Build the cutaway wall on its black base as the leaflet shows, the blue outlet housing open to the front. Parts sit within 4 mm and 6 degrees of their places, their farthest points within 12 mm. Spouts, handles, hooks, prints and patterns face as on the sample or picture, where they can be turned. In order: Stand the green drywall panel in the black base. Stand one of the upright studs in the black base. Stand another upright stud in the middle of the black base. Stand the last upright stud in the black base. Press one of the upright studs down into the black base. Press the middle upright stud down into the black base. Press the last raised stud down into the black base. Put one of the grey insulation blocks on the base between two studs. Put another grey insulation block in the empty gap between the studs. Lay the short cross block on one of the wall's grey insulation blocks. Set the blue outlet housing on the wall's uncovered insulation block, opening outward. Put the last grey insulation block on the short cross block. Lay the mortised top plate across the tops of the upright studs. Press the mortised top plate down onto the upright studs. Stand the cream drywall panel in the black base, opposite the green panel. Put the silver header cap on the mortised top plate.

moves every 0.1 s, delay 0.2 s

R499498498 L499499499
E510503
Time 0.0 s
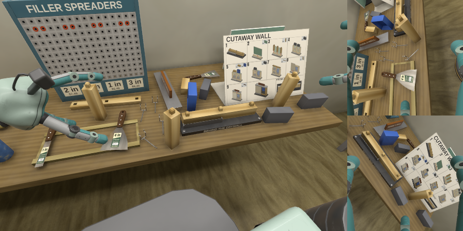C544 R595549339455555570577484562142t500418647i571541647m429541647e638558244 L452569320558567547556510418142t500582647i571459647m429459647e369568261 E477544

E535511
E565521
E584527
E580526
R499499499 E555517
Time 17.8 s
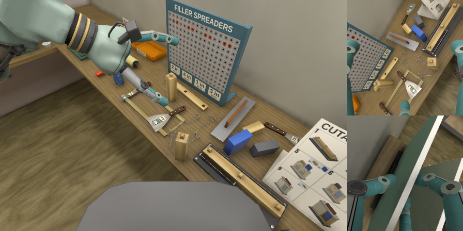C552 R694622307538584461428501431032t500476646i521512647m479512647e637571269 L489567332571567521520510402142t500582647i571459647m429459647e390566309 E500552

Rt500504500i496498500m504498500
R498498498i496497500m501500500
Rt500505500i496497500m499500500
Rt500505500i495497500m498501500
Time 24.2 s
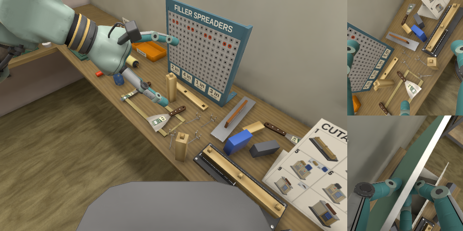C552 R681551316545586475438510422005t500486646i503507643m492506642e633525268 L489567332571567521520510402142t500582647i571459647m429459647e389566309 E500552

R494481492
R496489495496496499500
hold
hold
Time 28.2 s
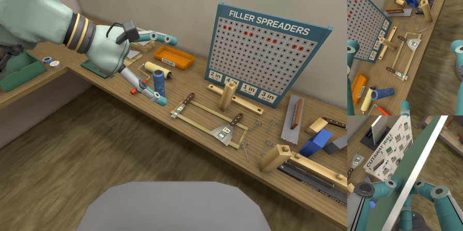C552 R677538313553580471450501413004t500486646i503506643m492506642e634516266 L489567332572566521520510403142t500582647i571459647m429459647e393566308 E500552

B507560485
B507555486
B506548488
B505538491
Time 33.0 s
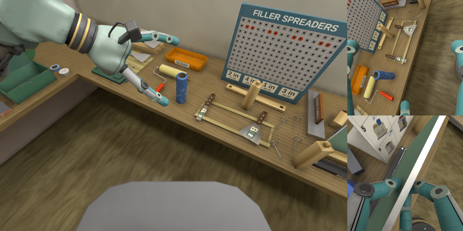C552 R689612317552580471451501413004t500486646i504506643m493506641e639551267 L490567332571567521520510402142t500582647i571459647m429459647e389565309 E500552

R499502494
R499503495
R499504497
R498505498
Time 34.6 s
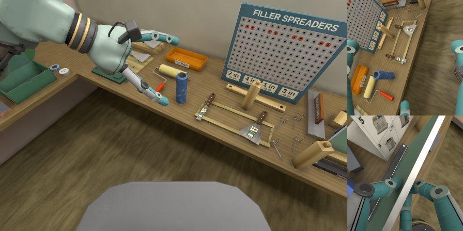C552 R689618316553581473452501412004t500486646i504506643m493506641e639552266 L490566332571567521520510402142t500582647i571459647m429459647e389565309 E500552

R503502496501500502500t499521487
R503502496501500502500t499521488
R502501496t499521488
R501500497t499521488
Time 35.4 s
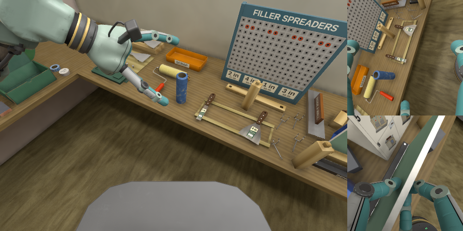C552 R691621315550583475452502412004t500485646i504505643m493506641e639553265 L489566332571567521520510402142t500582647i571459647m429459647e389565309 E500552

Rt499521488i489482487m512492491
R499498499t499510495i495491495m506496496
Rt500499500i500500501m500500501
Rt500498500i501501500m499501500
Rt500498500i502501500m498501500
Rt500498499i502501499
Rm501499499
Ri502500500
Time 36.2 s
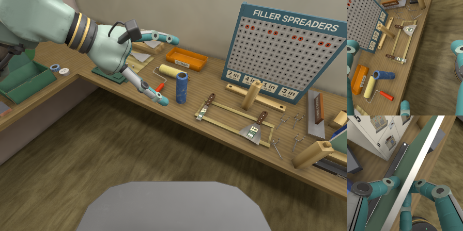C552 R691621315550583475452502412009t500482647i506507644m491507642e640553265 L490566332571567521520510402142t500582647i571459647m429459647e390565309 E500552

Ri503501500m501500500
Ri503501501
hold
Ri504502501m498500501
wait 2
R498484498i501500500
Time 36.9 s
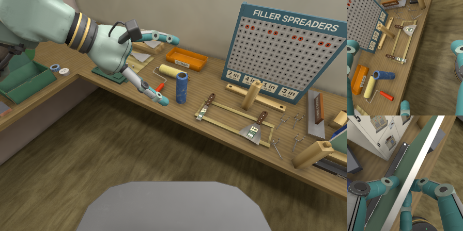C552 R691621315550583475452502412012t500481646i510508644m491507642e640553265 L490566332571567521520510402142t500582647i571459647m429459647e390565309 E500552

R496470499t500495501i505502501m494503502
R488460501499499499500t500486501i514507502m485508503
R476460503498497498500t500479501i522511502m477513503
R458469509500496497500t500474500i526513501m473515502
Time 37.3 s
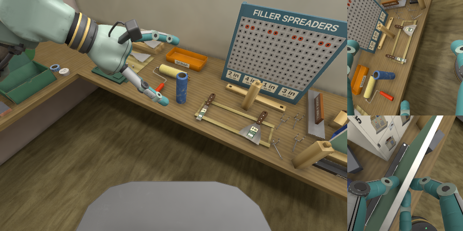C552 R691618315550583475452502412017t500480646i513510645m489507643e640552264 L490566332571567521520510402142t500582647i571459647m429459647e390565309 E500552

R443479516503496495500i520510500m479512501
R433491522509497494500
R430499527514499493500e496492511
R432505530518502492500
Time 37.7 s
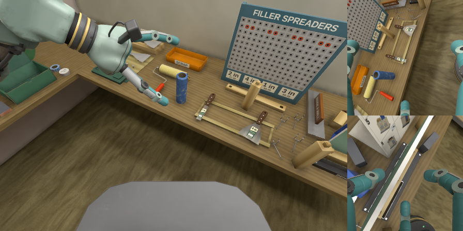C552 R681608318553582477456503410073t500453647i538522647m463522646e640550262 L490566332571567521520510402142t500582647i571459647m429459647e390565309 E500552

R437509532522505493500
R443512532523508494500
R449514531524510496500
R454515530524511497500
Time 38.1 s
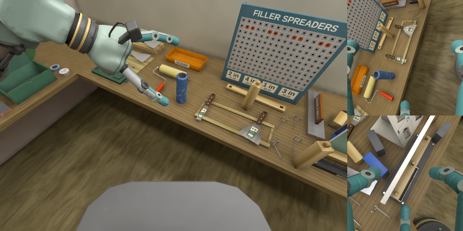C552 R661609327560579490456522413083t500450646i543525646m457525646e639548265 L490567332571567521520510402142t500582647i571459647m429459647e390565309 E500551

R457516529525512499500
R458516527525512501500
R459516526525512503500
R460516525524512503500
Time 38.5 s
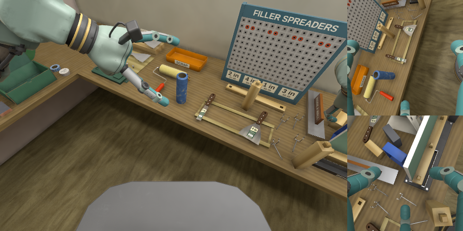C552 R647614338563578503449544426083t500450646i543525646m457525646e636548273 L490567332571567521520510402142t500582647i571459647m429459647e390565309 E500552

R461516524524512504500e485503527
R461516524524512504500
R461515523524511505500
R462515523524511505500
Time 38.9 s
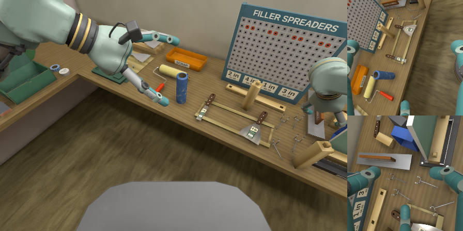C552 R635619346562577515439560447083t500450646i543525646m457525646e632549281 L490567332571567521520510402142t500582647i571459647m429459647e390565309 E500551

R464515523524511506500
R465515522524512507500
R466514521524512508500
R466513521523512508500
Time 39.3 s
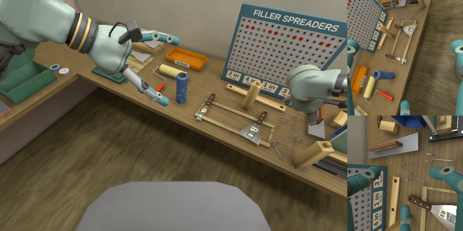C552 R623624354561574527431567472083t500450646i543525646m457525646e628551289 L490567332571567521520510402142t500582647i571459647m429459647e390565309 E500552

R466513520523512509500
R467513520523512509500
R467513519523512510500
R467512518523512509500
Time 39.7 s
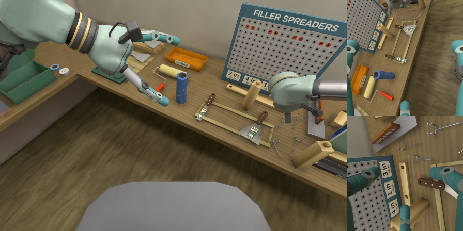C552 R613629362560571537424565498083t500450646i543525646m457525646e623555295 L490566332571567521520510402142t500582647i571459647m429459647e390565309 E500552

R468512518523511509500
R468512517523511508500e474520522
R468511517523511508500e472521522
R468510517524511507500e470522522
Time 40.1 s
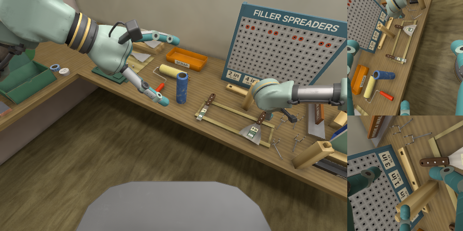C552 R603633368558567546420555523083t500450646i543525646m457525646e617560301 L490567332571567521520510402142t500582647i571459647m429459647e390565309 E500552

R469510517524511506500
R470510516525511505500
R471509515525510505500
R472508514525510505500
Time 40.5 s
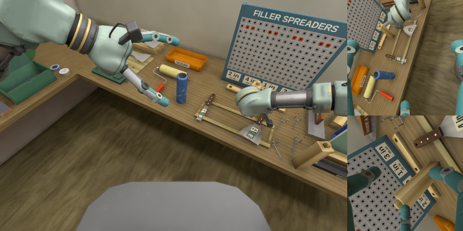C552 R594637374560558555420540544083t500450646i543525646m457525646e609567308 L490567332571567521520510402142t500582647i571459647m429459647e390565309 E500551

R472507513525510504500
R473507512524509504500
R474506511523508504500
R477505509520506504500
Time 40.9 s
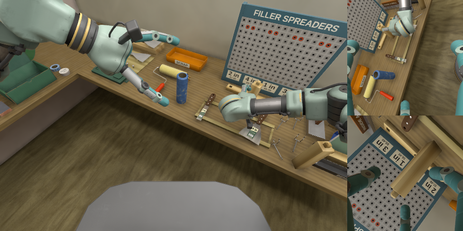C552 R585640380564546562424522561083t500450646i543525646m457525646e599576312 L490567332571567521520510402142t500582647i571459647m429459647e390565309 E500551

R481503506517505503500e473520506
R488501503
hold
hold
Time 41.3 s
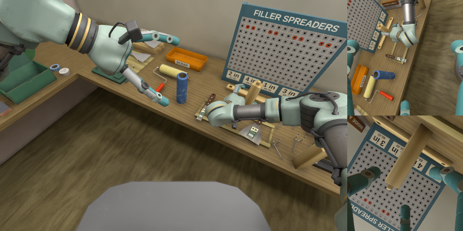C552 R578641383567534566429505570083t500450646i543525646m457525646e590584314 L490567332571567521520510402142t500582647i571459647m429459647e390565309 E500551

R499499499501500500500
hold
hold
R511501507t500501500i499499500m501499500
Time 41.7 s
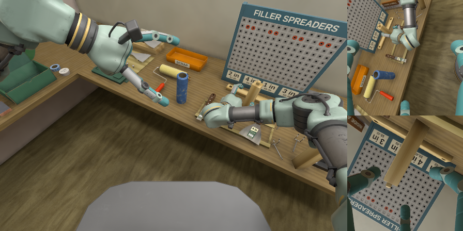C552 R576642384568531566430501571083t500450646i543525646m457525646e588586315 L490567332571567521520510402142t500582647i571459647m429459647e390565309 E500552

R522505516t500505500i494497500m506496500
R531507524500499501500t500501500i499499500m500499500
R533509527t500501500m500500501
R530508526t500499500m498501500
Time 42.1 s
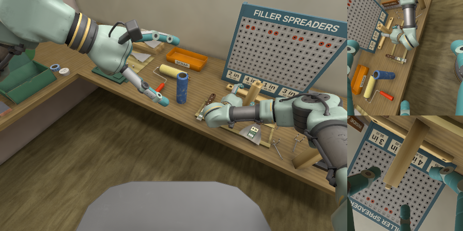C552 R579642386568531566430501572080t500451646i542524646m458524646e588585315 L490567332571567521520510402142t500582647i571459647m429459647e390565309 E500552

R526508523
R521507519
R518506516
R516506514e489502504
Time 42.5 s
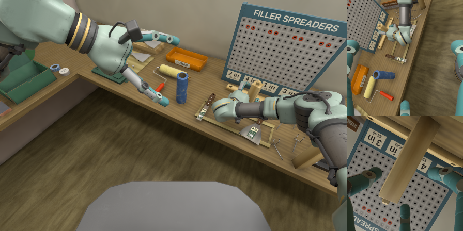C552 R588646394568531567430500571079t500452646i541524646m458524647e589584315 L490567332571567521520510402142t500582647i571459647m429459647e390565309 E500552

R515505513
R511503509
hold
hold
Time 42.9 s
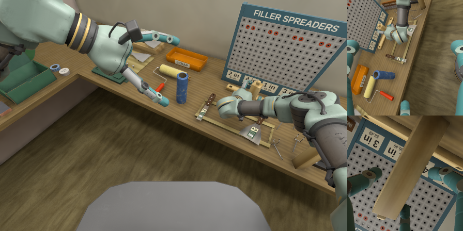C552 R594648399567531567430500571080t500452646i541524646m458524646e587585316 L490567332571567521520510402142t500582647i571459647m429459647e390565309 E500552

Rt500504500i496498500m504498500
Rt500512500i490494500m511494500
Rt500512500i490494500
Rt500512500i490494500m510494500
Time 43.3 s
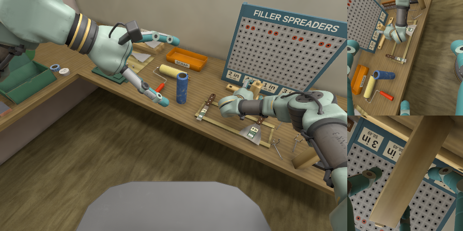C552 R595649401567531567429500571079t500453646i541524646m459524646e586585316 L490567332571567521520510402142t500582647i571459647m429459647e390565309 E500551

Rt500504500i497498500m504498500
Rt500504499i495497499m506497499
Rt500509497i490494496m511493496
Rt500514495i484490494m515490494
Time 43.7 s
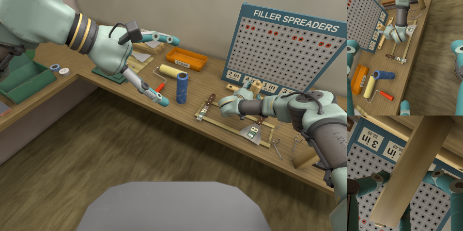C552 R595649401567531567429500571055t500465647i531518646m469518647e586585316 L490567332571567521520510402142t500582647i571459647m429459647e390565309 E500552

Ri488491496m511491496
Rt500516495i492490497m508490497
Ri496490499m504489498
Rt500515496i497490498
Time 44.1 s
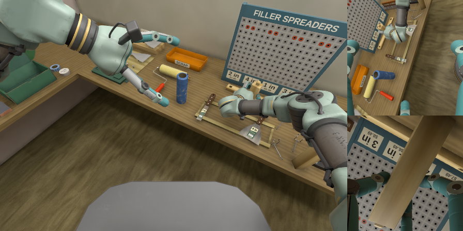C552 R595649401567531567429500571042t500466646i521516644m479517644e586585316 L490567332571567521520510402142t500582647i571459647m429459647e390565309 E500552

Ri498489498m503488498
hold
Ri499489497m502488497
hold
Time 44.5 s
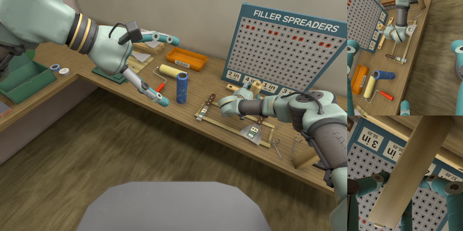C552 R595649401567531567429500571042t500465646i521515644m479516645e586585316 L490567332571567521520510402142t500582647i571459647m429459647e390565309 E500552

hold
R501499498t500517495i500489499m500488498
hold
hold
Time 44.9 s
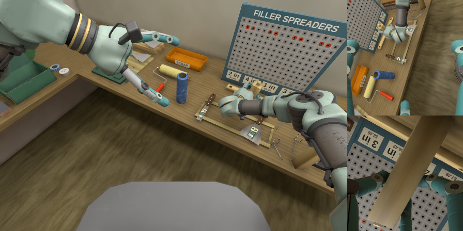C552 R595649401567531567429500571042t500464647i521514644m479515645e586585316 L490567332571567521520510402142t500582647i571459647m429459647e390565309 E500552

R501492498i501489498m499488498
R501484499
R501473499
R500463499
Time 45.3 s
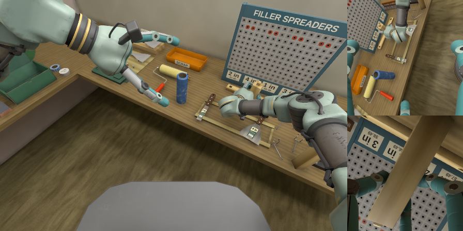C552 R595649401567532567429500571042t500464647i521514645m478514645e586585316 L490567332571567521520510402142t500582647i571459647m429459647e390565309 E500552

R500451499500501499500e513472503
R499442500e514466503
R500434500500502499500e513462503
R500431500e515461500
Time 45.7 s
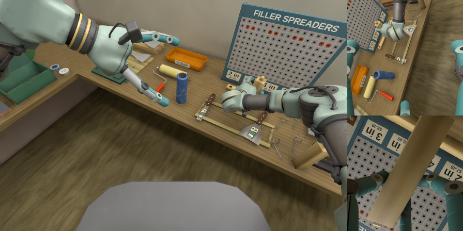C552 R595640401567532567429500571042t500464647i521514645m478514645e591579316 L490567332571567521520510402142t500582647i571459647m429459647e390565309 E500551

R500429499e515460498
R499429499e512461498
R500431498e511463497
R499436497500499500500e511466496
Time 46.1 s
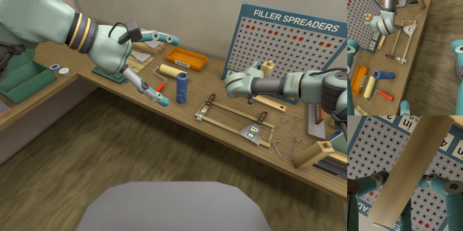C552 R595619401568531566430501572042t500464647i521514645m478514645e596566316 L490566332571567521520510402142t500582647i571459647m429459647e390565309 E500551

R500445497501499500500e509471495
R499456497
R500470498501499500500
R499483498
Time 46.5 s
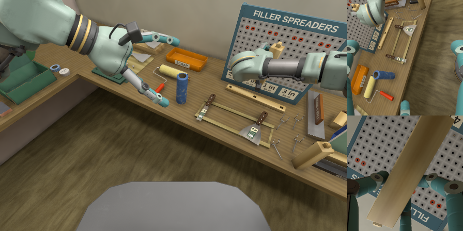C552 R595600401568531566430501571042t500464647i521514645m478514645e601556314 L490567332571567521520510402142t500582647i571459647m429459647e390566309 E500551

hold
hold
hold
hold
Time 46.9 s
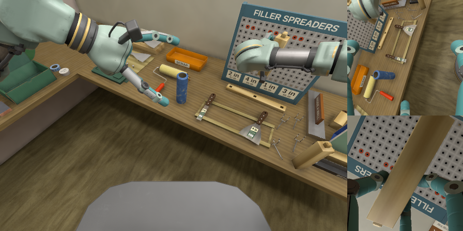C552 R595593401567531567429500571042t500464647i521514645m478514645e602551313 L490567332571567521520510402142t500582647i571459647m429459647e390565309 E500552

B498496497
B493485490
B486471480
Rt500518494i502489499 B479459471
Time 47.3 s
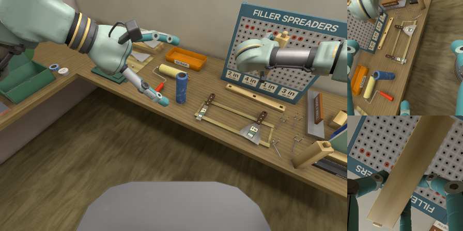C552 R595592401568531567429500571042t500464647i521514645m478514645e603551313 L490567331572566521520510402142t500582647i571459647m429459647e391565308 E500551

B475452466
B476452467
B480459472
B486472480
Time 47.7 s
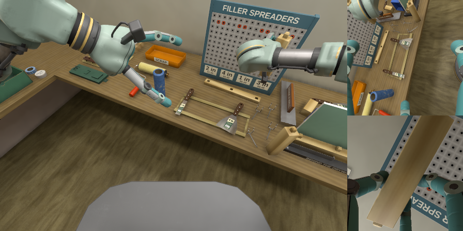C552 R597593400568531567430500571042t500464647i522514645m478514645e600551314 L491566331571567521519510402142t500582647i571459647m429459647e388565309 E500551

B493487490
B496491493
B494481487
B488465477
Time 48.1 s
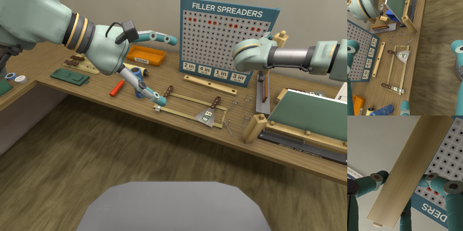C551 R593593402567531568429500571042t500464647i522514645m478514645e598551315 L488566332571567522520511403142t500582647i571459647m429459647e385566309 E500552

B484453470
B482448468
B484451471
B486461476
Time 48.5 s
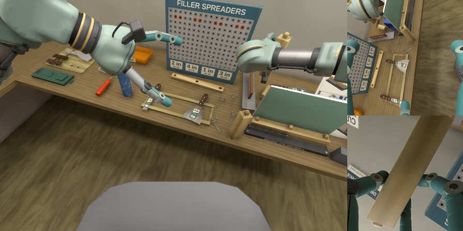C552 R598593400568531567430500571042t500464647i522514645m478514645e603551313 L493567331572566521520510402142t500582647i571459647m429459647e391565308 E500551

B491477485
hold
hold
hold
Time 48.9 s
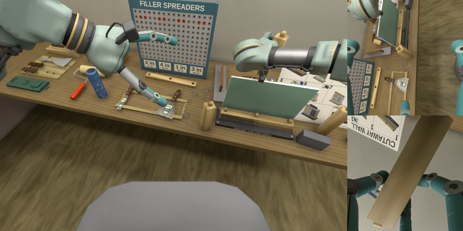C551 R592593401567531568429499571042t500464647i522514645m478514645e596551315 L487566332571567522520511403142t500582647i571459647m429459647e384565309 E500552

hold
hold
hold
hold
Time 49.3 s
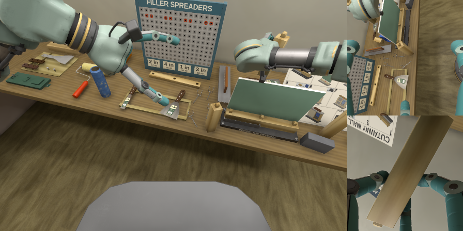C552 R596592401568531567429501571042t500464647i522514645m478514645e604551312 L490567332572566521520510402142t500582647i571459647m429459647e393565308 E500551

hold
R494497500500500500500
hold
hold
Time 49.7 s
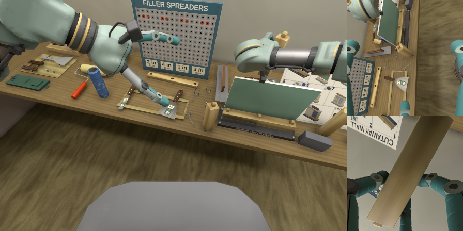C552 R595593401567531567429500571042t500464647i522514645m478514645e601551313 L490566332571567521520510403142t500582647i571459647m429459647e389565309 E500552

hold
hold
R488501499500495500500
R472503501500489499500
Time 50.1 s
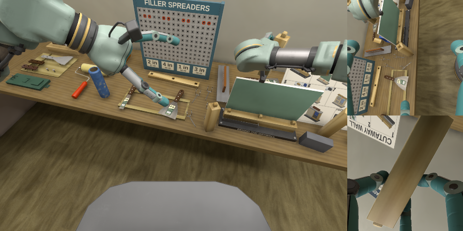C552 R595593401567531567429500571042t500464647i522514645m478514645e602551313 L490567332571567521520510402142t500582647i571459647m429459647e390565309 E500551

R453507502500482499500
R441508502501478499500e490503506
R432510501503475499500e487506508 L499499499
R428510499505475500500e485508509
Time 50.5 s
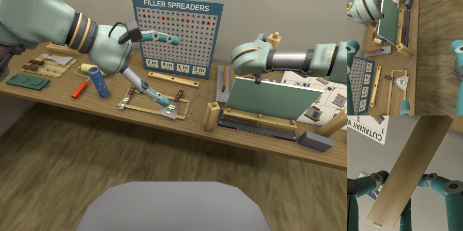C552 R586594402559531574422500562042t500464647i522514645m478514645e601552313 L490566332571567521520510402142t500582647i571459647m429459647e390565309 E500552

R428511492506475503500e488509507
R431514482505476506500e492510506
R443518465502479506500
R459523451498482504500
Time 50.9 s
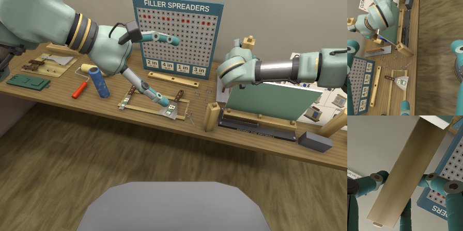C552 R564598402537527589408497540042t500464647i522514645m478514645e598554316 L490567332571567521520510402142t500582647i571459647m429459647e390565309 E500551

R484530444496488500500
R507536445495495497500e520521487
R525542456495501496500e518522487
R533544471496506496500
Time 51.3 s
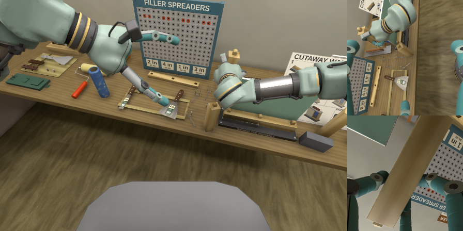C552 R552605389520529593403494522042t500464647i522514645m478514645e600558314 L490566332571567521520510402142t500582647i571459647m429459647e390565309 E500551

R532541486498508497500
R524536496500507497500
R516526501501506498500
R509517502
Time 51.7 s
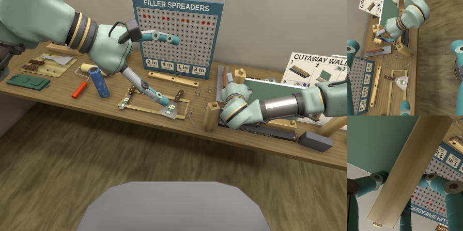C552 R560619380526532591404499527042t500464647i522514645m478514645e605566311 L490566332571567521520510402142t500582647i571459647m429459647e390565309 E500552

R504510502
R502506502
hold
hold
